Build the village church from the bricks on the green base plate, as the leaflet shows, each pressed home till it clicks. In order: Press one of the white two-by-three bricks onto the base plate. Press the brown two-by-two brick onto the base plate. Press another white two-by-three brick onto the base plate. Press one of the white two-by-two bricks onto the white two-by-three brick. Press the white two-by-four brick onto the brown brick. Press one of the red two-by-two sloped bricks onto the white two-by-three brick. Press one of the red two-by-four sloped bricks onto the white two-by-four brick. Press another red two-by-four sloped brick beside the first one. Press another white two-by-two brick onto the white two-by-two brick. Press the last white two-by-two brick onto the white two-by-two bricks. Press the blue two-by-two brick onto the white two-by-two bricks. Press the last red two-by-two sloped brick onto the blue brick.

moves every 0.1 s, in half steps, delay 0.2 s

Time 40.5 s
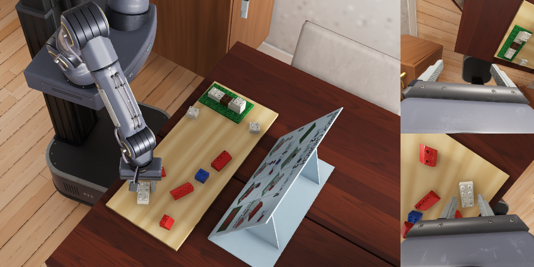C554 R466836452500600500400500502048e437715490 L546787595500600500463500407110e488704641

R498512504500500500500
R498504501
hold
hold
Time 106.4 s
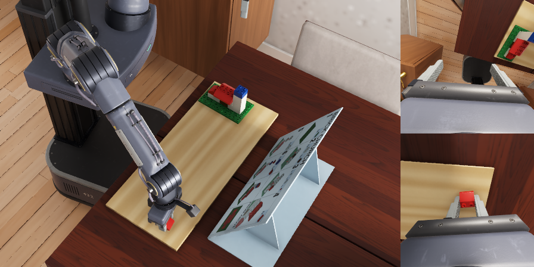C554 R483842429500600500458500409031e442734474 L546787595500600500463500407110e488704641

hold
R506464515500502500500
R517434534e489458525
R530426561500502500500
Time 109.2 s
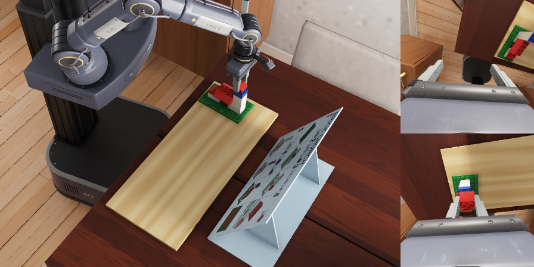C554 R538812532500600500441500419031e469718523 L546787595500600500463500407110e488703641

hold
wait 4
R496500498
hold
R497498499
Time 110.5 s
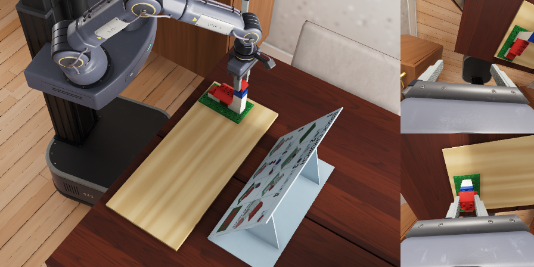C554 R538813532500600500441500419031e469718523 L546787595500600500463500407110e488703641

R500504500
R497500502
R496500500
hold
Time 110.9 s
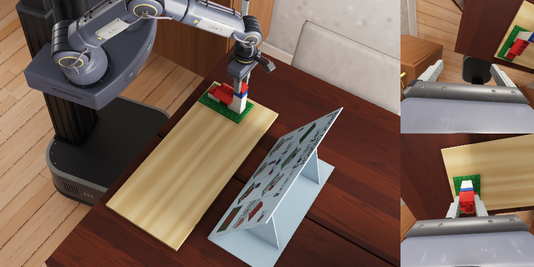C554 R538815532500600500441500420031e470719523 L546787595500600500463500407110e488703641

R498500497
R499502498
R499508498
R497516499
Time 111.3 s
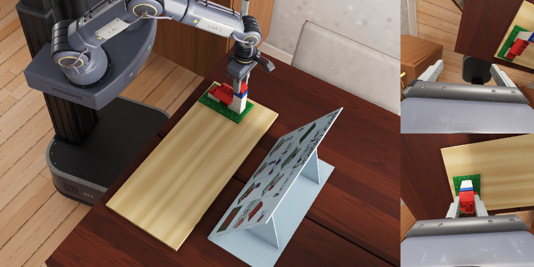C554 R538815532500600500441500420031e470719523 L546787595500600500463500407110e488703641

R497520499
hold
hold
R497506499500500500510
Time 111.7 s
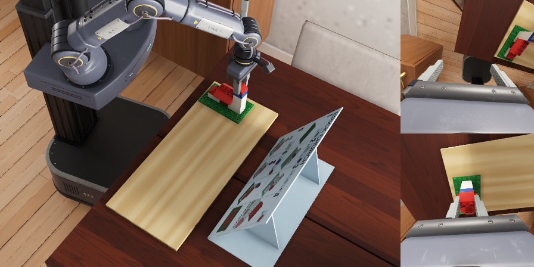C554 R538816532500600500441500420031e470719523 L546787595500600500463500407110e488703641

R497500499500500500514
R497498499
hold
hold
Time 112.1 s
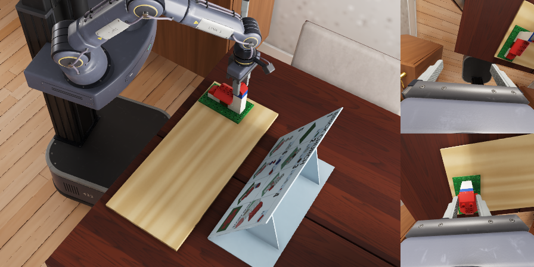C554 R538817532500600500441500420045e470720523 L547787595500600500463500407110e488704641

R498494501
R498474501
R497450502
R487436501
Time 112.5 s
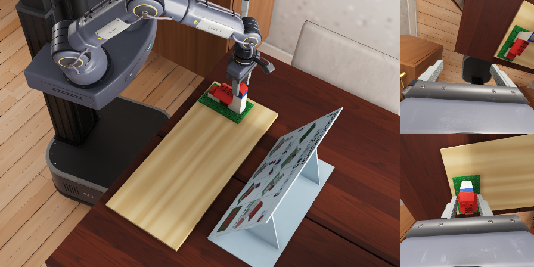C554 R538816532500600500441500420045e470719523 L546787595500600500463500407110e488703641

R471432503
R448438502
R429446504e434458485
R412460504
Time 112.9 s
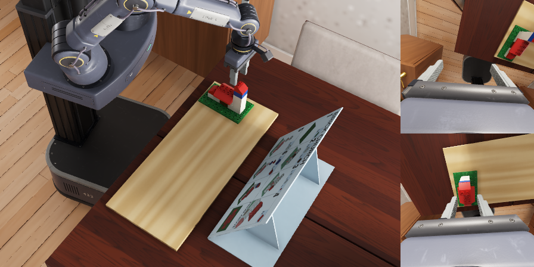C554 R535803532500600500441500420045e464714523 L546787595500600500463500407110e488703641

R410472504
R418482506
R437490504
R463494503
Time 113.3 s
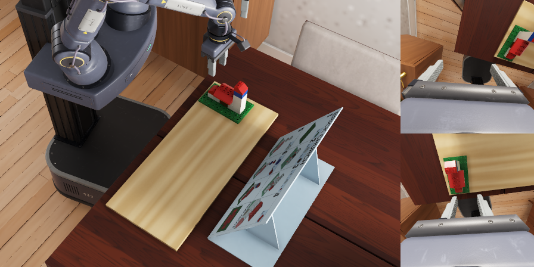C554 R517795533501600500441500420045e448705520 L546787595500600500463500407110e488704641

hold
hold
hold
R497500499
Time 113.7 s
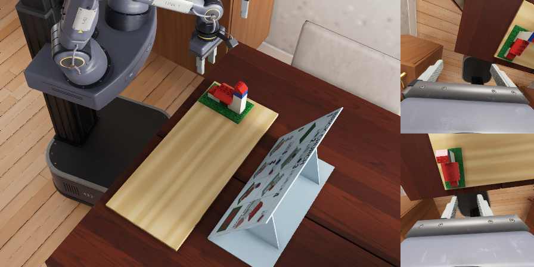C554 R511794534500600500441500420045e441702519 L546787595500600500463500407110e488704641

hold
hold
hold
hold
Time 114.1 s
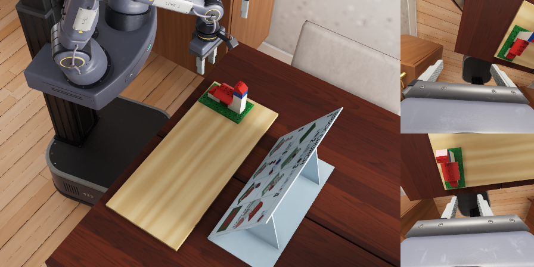C554 R511794534500600500441500420045e441702519 L546787595500600500463500407110e488704641

hold
hold
hold
hold
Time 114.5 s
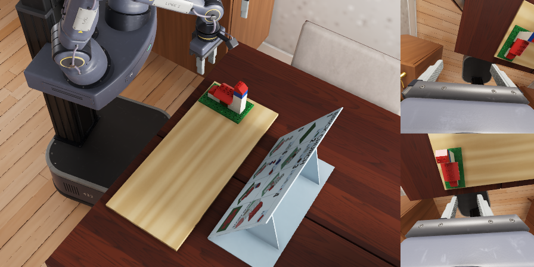C554 R511794534500600500441500420045e441702519 L546787595500600500463500407110e488704641

done
